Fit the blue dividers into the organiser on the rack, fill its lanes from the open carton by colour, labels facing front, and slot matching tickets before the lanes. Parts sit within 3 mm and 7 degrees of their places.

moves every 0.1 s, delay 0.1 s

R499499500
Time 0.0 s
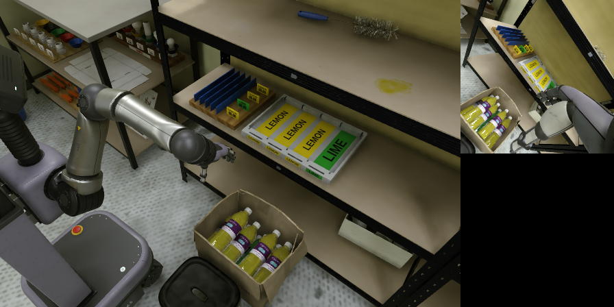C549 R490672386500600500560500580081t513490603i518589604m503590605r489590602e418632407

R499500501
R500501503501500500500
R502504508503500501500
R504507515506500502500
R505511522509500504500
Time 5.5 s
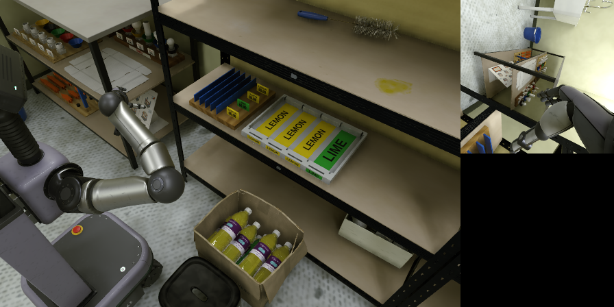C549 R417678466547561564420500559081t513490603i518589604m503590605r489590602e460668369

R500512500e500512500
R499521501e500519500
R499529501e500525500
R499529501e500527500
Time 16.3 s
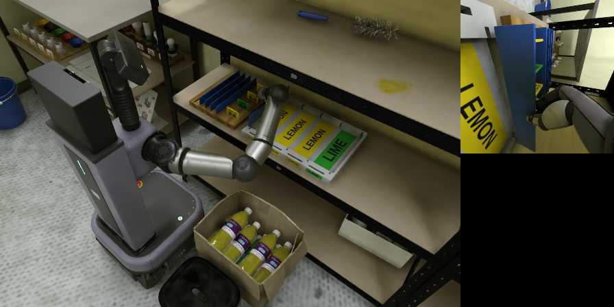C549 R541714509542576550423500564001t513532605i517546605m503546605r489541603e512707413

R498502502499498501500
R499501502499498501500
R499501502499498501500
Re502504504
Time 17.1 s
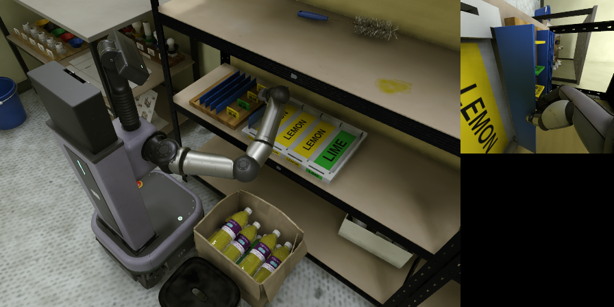C549 R541716510539577550421500562001t513532605i517546605m503546605r489541603e513707415

hold
hold
hold
hold
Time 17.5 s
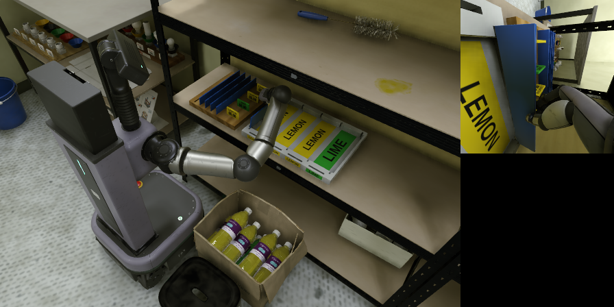C549 R542716510539578550421500561001t513532605i517546605m503546605r489541603e513707416

R498501501501500499500
R497502501
R497502500502501499500
R497502500502502499500
Rt500507497i500495498m501499499
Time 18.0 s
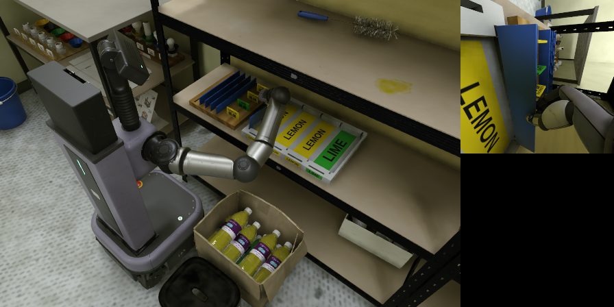C549 R541716510540576551421500562001t513532605i517546605m503546605r489541603e512708414

R497501501501502499500
R497501502501502499500
R497501502
R499501500501500499500
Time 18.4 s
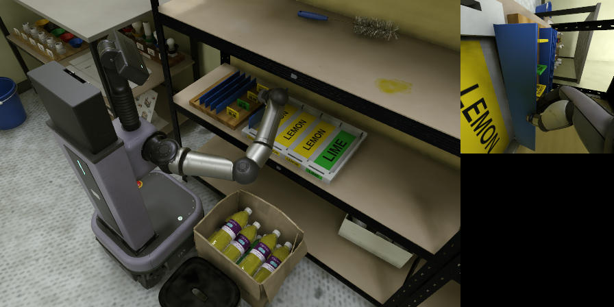C549 R541717510541575551422500563001t513532604i518546605m504547605r489541603e512708413

R501500497501497499500
R501501497501498499500
R500501499501499499500
R498501500
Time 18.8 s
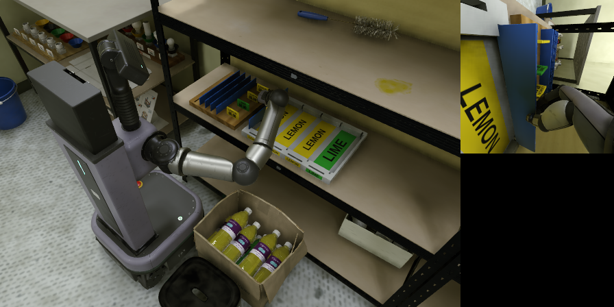C549 R541718510541574553421500562001t513533604i518546605m504547605r489541603e512709412

hold
hold
hold
R499502500
R499504500
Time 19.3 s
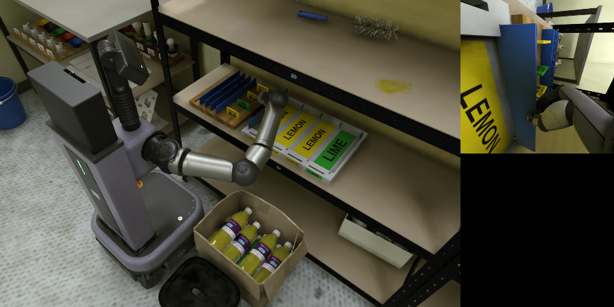C549 R541718510542574553422500562001t513533604i518546605m504547605r489541603e512709412

R499507500
R499508500t500505499i499496499m500499500
Rt500502500i500499500
R500503500t500499500i500501500m500501500r500501500
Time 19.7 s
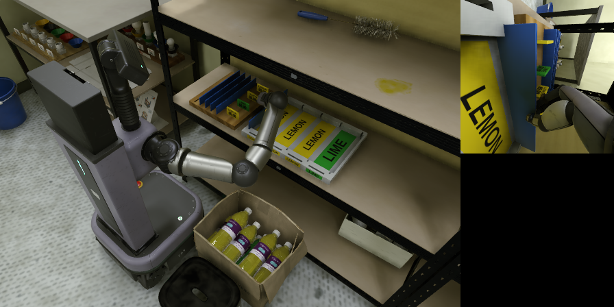C549 R541720510542574553422500562002t513532604i518546606m504547605r489541603e512710411

Rt500498500i500502500m500502500r500503500
Rt500497500i500503500m500504500r500504500
Rt500496500i500504500m500505500r500505500
Rt500495500i500505500r500509500
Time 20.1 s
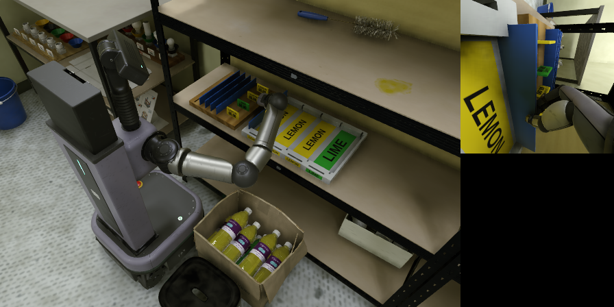C549 R541721510542574553422500562007t512530605i518549606m504550605r489544602e512710411

Rm500503500
Rr500507500
hold
R499497500
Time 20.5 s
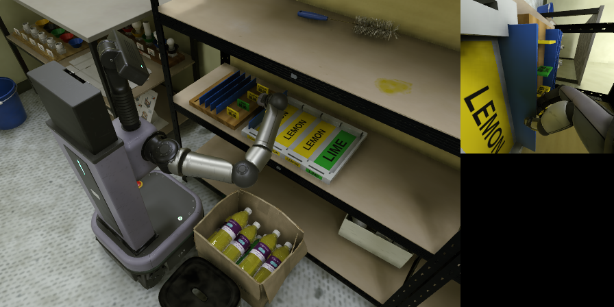C549 R541721510542574553422500562015t512526604i518553606m504553605r489552602e512710411

R497486499
R494474499i500499500m500499500r500499500
R483468507499501500500
R471471517
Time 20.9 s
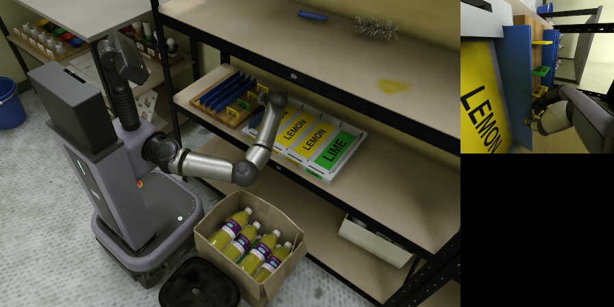C549 R540718509542574553422500562015t512526604i518553606m504553605r489554602e512709412

R457481528
R450490535499501500500t500501500
R444496540499501501500
R442498542
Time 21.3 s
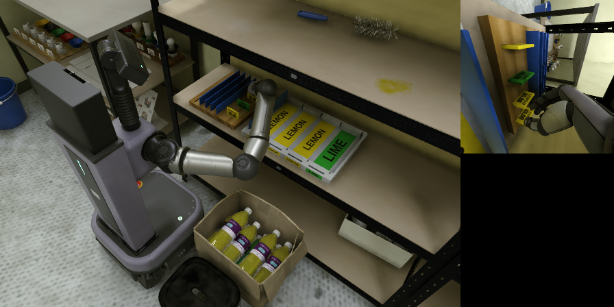C549 R527710518542575551422501563014t512526604i518552606m504553605r489553602e513704418

R441499543499501501500
R442500543
R442500543499501501500
R442501542e499484543
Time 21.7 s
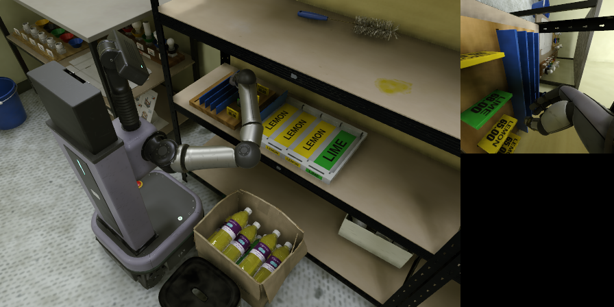C549 R509710532542576549423501564014t513526604i518552606m504553605r489553602e514698429

R443508541
R448514539
R463514528
R479509516
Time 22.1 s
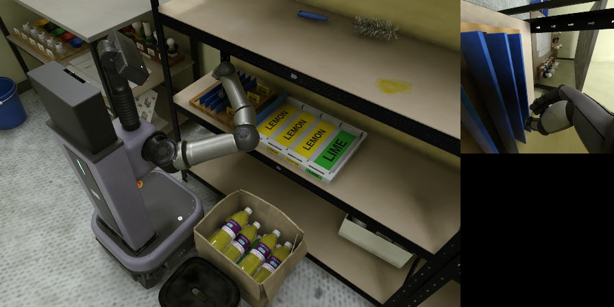C549 R492713545542576549424501565013t513526604i518552606m504553605r489553602e513694442

hold
hold
R499499500500500500500
R499499500
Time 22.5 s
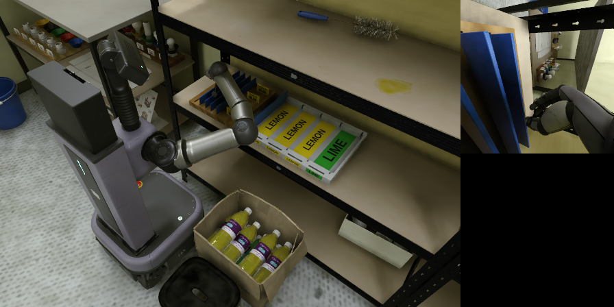C549 R488715547542576549424501565013t513526604i518552606m504553605r489553602e513694444

hold
R500502501
R501508502
R503514503
R503517504
R503515504
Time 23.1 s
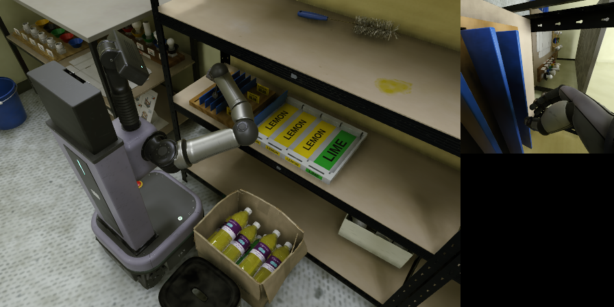C549 R489718548542576549424501565013t513526604i518552606m504553605r489553602e513695444

R501510503
hold
hold
Rt500505500i500494500m500495500r500494500
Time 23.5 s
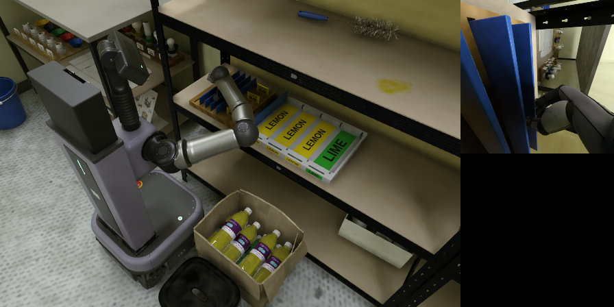C549 R490721549542576549424500565013t513526604i518552606m504553605r489553602e513696444

hold
Rt500505500i500493500m500495500r500494500
Rt500505500i500493499m500495500r500494500
Rt500505500i500495499m499495500r500495500
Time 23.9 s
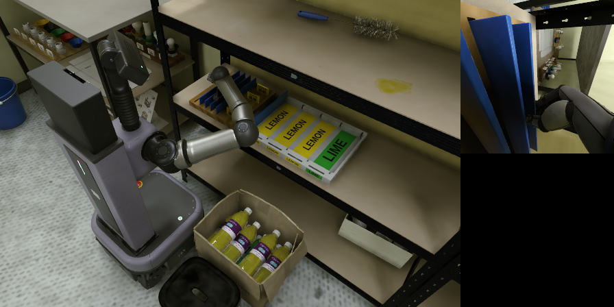C549 R490721549542576549424501565004t513531605i518547606m504548605r489547603e513696444

Rt500501500i500497499r500495499
Rt501506498i499495499m500500499r500495499
Rt501509496i499494498m501500498
Rr500498500
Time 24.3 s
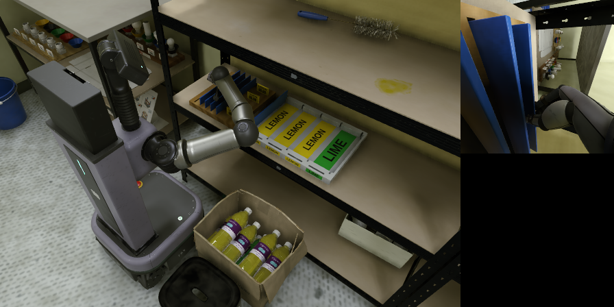C549 R490721549542576549424501565002t513531605i518545606m503546606r489540602e513696444

Rt501510497i500492497m500496499r500498500
R499492500
R499479500
R500466500
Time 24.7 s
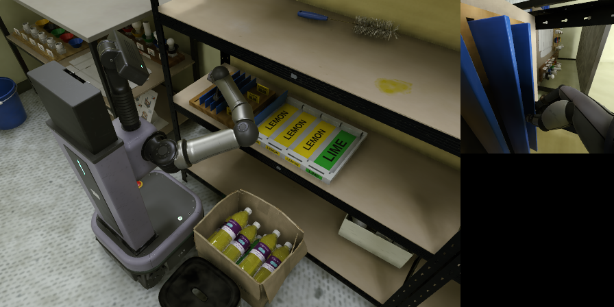C549 R490719549542577549424501565001t513532605i519545606m503545606r489538602e513695445

R500459499
R507460493
R520467483
R534476472
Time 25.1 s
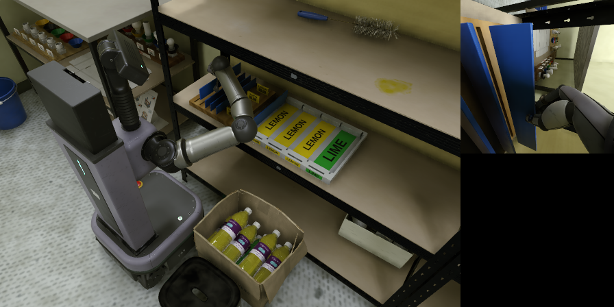C549 R492707547542576549424501565001t513532605i519545606m503546606r489538602e512692444

R546487464
R551494460
R554498457
R555499457
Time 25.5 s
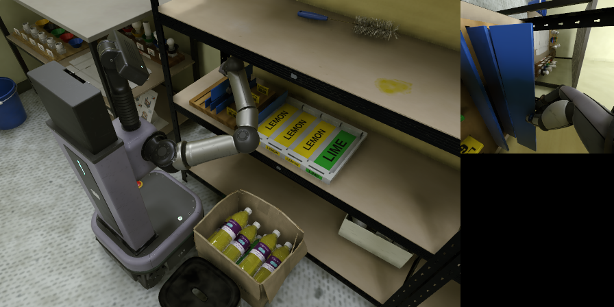C549 R505704537542576549424500565001t513532605i519545606m503546606r489538602e513694435

R555499456
R555499456e500518472
R555499456e499517475
R555500457e498513479
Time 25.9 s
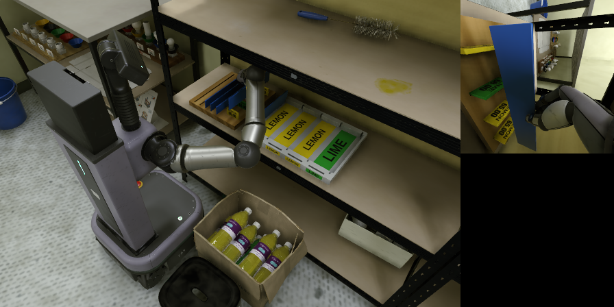C549 R523703522542576549424500564001t513532605i519545606m503546606r489538602e513700424

R555500457500501500500
R555499457
R555499456
R553502458
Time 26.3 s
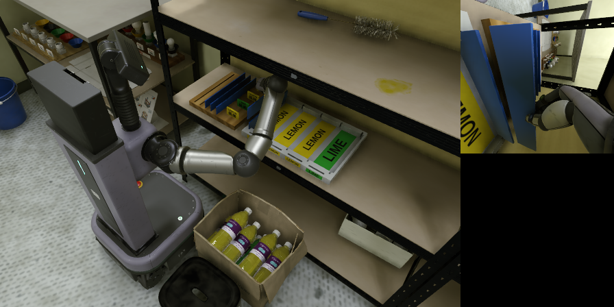C549 R541704509542576549424500565001t513532605i519545606m503546606r489538602e513704417

R549508460
R539517469
R524527480
R511528491
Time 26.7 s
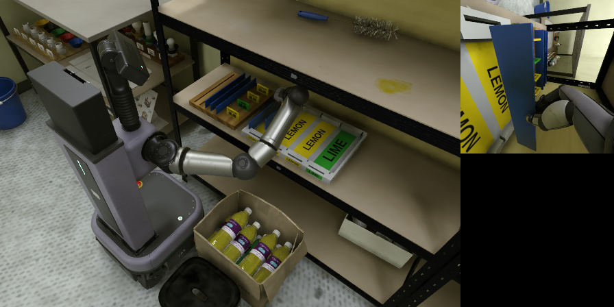C549 R557708496542576549424500565001t513532605i519545606m503546606r489538602e512706414

R503520497
hold
hold
R499500500
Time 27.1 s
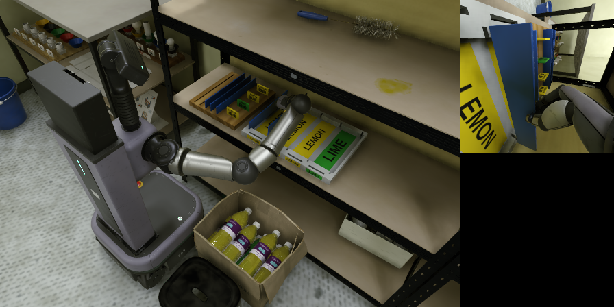C549 R558713495542576549424500565001t513532605i519545606m503546606r489538602e512707413

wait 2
R499500499501500501500
R499502499502500502500
R499502499502500503500
R499502501501499502500
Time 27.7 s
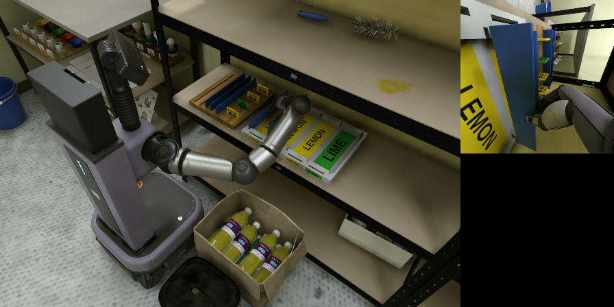C549 R558714495541576550424498565001t513532605i519545606m503546606r489538602e512708412

R498501502500499502500
R498501502499498501500
R498501502499498501500
hold
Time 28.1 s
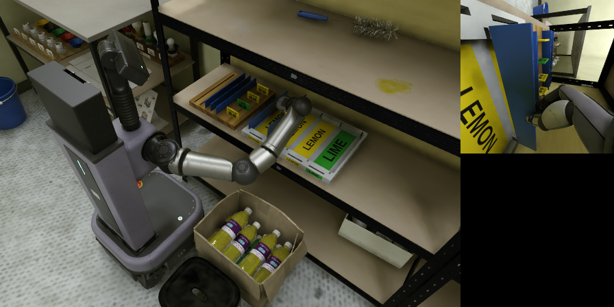C549 R558715495539577550423497564001t513532605i519545606m503546606r489538602e512708413

R501500500499500501500
R503500499
R504500500
R503500501500499500500
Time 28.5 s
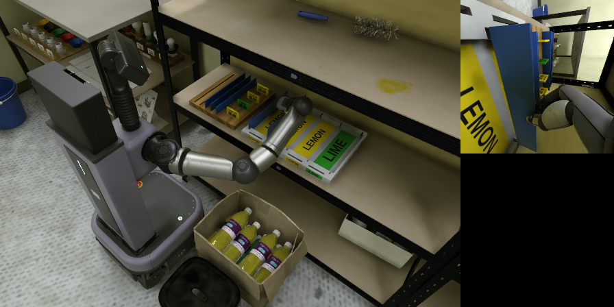C549 R558715495538578550423496564001t513532605i519545606m503546606r489538602e512708414

hold
Rt500509497
hold
hold
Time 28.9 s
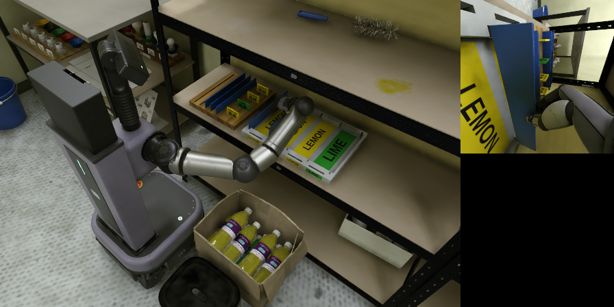C549 R559715495537578550422496563001t513532605i519545606m503546606r489538602e512707414

hold
hold
R500500501
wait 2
R499501501500500499500
hold
R498502501501501499500
R498502501501501499500
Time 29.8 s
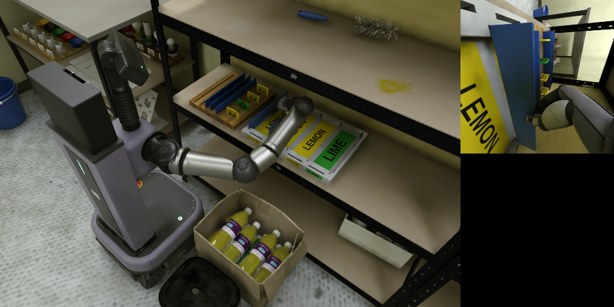C549 R559716495538578550422497563001t513532605i519545606m503546606r489538602e512708414

R497502501502502499500
R497502501
R497502502501502499500
R498502502501502499500
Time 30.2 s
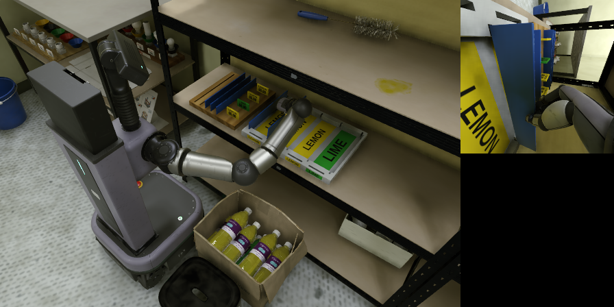C549 R558717496539576551424496565001t513532605i519545606m503546606r489538602e512709412

R500501500501500499500
R502501498501497499500
R502501498501497499500
R500501500501499499500
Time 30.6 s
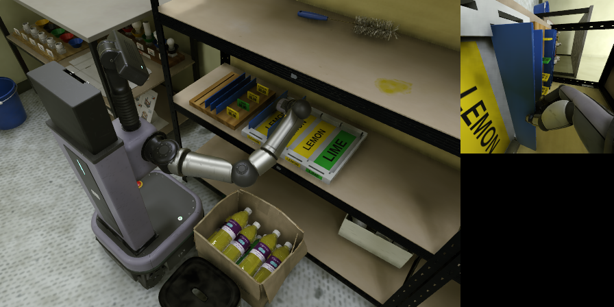C549 R558717495540576552423496564001t513532605i519544606m503545606r489538602e511709411

hold
R499500501500501499500
hold
hold
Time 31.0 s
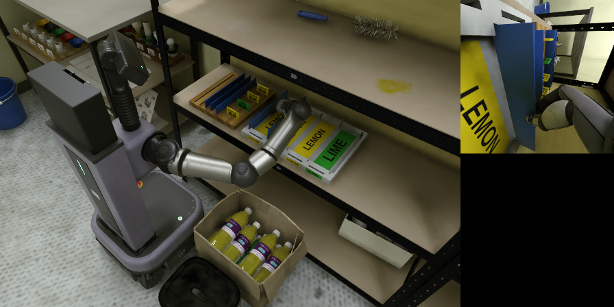C549 R558717495541575552423497564001t513531605i519544606m503545606r489538602e511709411

hold
R499503500
R499506500
R499509500
R499510501t500507498i499495499m500498499
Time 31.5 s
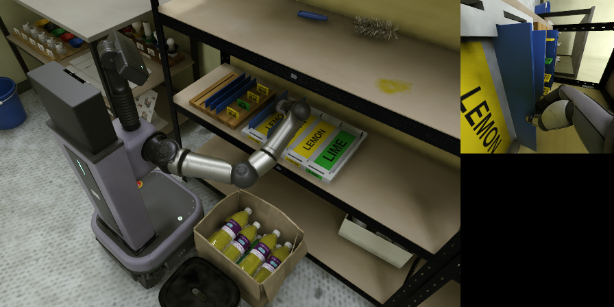C549 R558719495541575552423497564001t513531605i519544606m503545606r489538602e511709410

R500508501t500502499i499498499m500499499
Rt500499500i500501500m500501500r500501500
Rt500498500i500502500m500502500r500503500
Rt500497500i501503500m500504500r500504500
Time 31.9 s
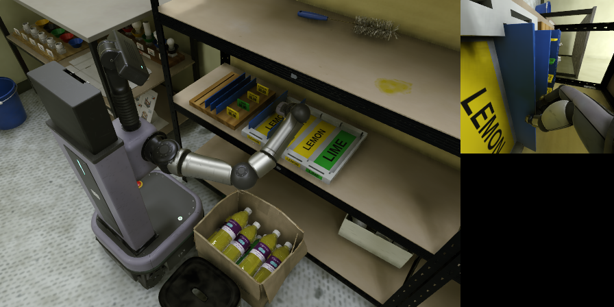C549 R558721495541575552423497564003t512530605i518546606m503546606r489538602e511710410

Rt500496500i500504500m500505500r500505500
Rt500494500i500508500m500507500r499514500
Rt500497500m500505500r500513501
Ri499504499r500509500
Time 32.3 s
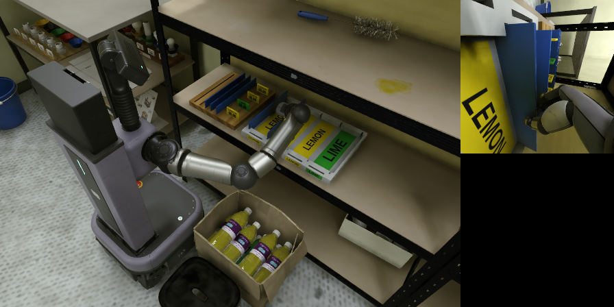C549 R558721495541575552423497564014t512525605i519551606m503552606r489548602e511710410

hold
hold
hold
R499497500
R497485499
